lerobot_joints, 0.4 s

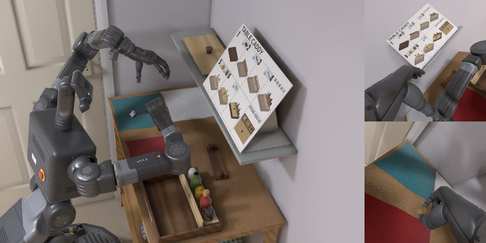R joints 107 18 -89 98 74 -58 17, 525 76 49, 16 -8 -98, 42 91 0, 8, tips 15 30 124, 15 62 126, 7 44 64, -10 42 57, -22 41 52. L joints 137 25 -65 96 -88 84 -136, 450 -8 393, 20 -16 -97, -77 58 -26, 96, tips 15 12 123, 21 -106 124, 4 -106 125, -13 -107 122, -28 -104 102. Torso joints 146. Base. Camera -270 -1378 1468, 41 65 -64, 86 -52 2
{"right_j1.pos": 107.1, "right_j2.pos": 18.0, "right_j3.pos": -89.5, "right_j4.pos": 98.3, "right_j5.pos": 73.9, "right_j6.pos": -58.2, "right_j7.pos": 17.3, "right_grip.pos": 8, "right_thumb_x.pos": 15.1, "right_thumb_y.pos": 29.7, "right_thumb_z.pos": 124.0, "right_index_x.pos": 15.3, "right_index_y.pos": 61.8, "right_index_z.pos": 125.5, "right_middle_x.pos": 6.8, "right_middle_y.pos": 43.7, "right_middle_z.pos": 64.5, "right_ring_x.pos": -9.7, "right_ring_y.pos": 41.6, "right_ring_z.pos": 56.7, "right_little_x.pos": -21.7, "right_little_y.pos": 41.1, "right_little_z.pos": 51.8, "left_j1.pos": 137.2, "left_j2.pos": 25.4, "left_j3.pos": -65.2, "left_j4.pos": 96.1, "left_j5.pos": -87.8, "left_j6.pos": 84.4, "left_j7.pos": -136.5, "left_grip.pos": 100, "left_thumb_x.pos": 15.0, "left_thumb_y.pos": 12.0, "left_thumb_z.pos": 123.1, "left_index_x.pos": 21.1, "left_index_y.pos": -105.6, "left_index_z.pos": 124.2, "left_middle_x.pos": 4.0, "left_middle_y.pos": -106.2, "left_middle_z.pos": 125.3, "left_ring_x.pos": -12.6, "left_ring_y.pos": -106.9, "left_ring_z.pos": 121.5, "left_little_x.pos": -28.2, "left_little_y.pos": -104.4, "left_little_z.pos": 102.2, "t1.pos": 146.5, "forward.pos": 0.0, "left.pos": 0.0, "turn_left.pos": 0.0}

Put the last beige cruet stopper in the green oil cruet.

{"right_j1.pos": 110.4, "right_j2.pos": 28.7, "right_j3.pos": -88.4, "right_j4.pos": 106.5, "right_j5.pos": 79.3, "right_j6.pos": -59.3, "right_j7.pos": 14.1, "right_grip.pos": 0, "right_thumb_x.pos": 17.2, "right_thumb_y.pos": 51.9, "right_thumb_z.pos": 116.0, "right_index_x.pos": 19.5, "right_index_y.pos": 38.8, "right_index_z.pos": 116.4, "right_middle_x.pos": 6.8, "right_middle_y.pos": 44.6, "right_middle_z.pos": 63.5, "right_ring_x.pos": -9.8, "right_ring_y.pos": 42.1, "right_ring_z.pos": 56.0, "right_little_x.pos": -21.5, "right_little_y.pos": 41.4, "right_little_z.pos": 51.2, "left_j1.pos": 137.3, "left_j2.pos": 25.4, "left_j3.pos": -65.2, "left_j4.pos": 96.0, "left_j5.pos": -87.7, "left_j6.pos": 84.4, "left_j7.pos": -136.5, "left_grip.pos": 100, "left_thumb_x.pos": 15.0, "left_thumb_y.pos": 11.9, "left_thumb_z.pos": 123.1, "left_index_x.pos": 21.1, "left_index_y.pos": -105.6, "left_index_z.pos": 124.2, "left_middle_x.pos": 4.0, "left_middle_y.pos": -106.2, "left_middle_z.pos": 125.3, "left_ring_x.pos": -12.6, "left_ring_y.pos": -106.9, "left_ring_z.pos": 121.5, "left_little_x.pos": -28.2, "left_little_y.pos": -104.3, "left_little_z.pos": 102.2, "t1.pos": 146.2, "forward.pos": 0.0, "left.pos": -0.1, "turn_left.pos": 0.0}
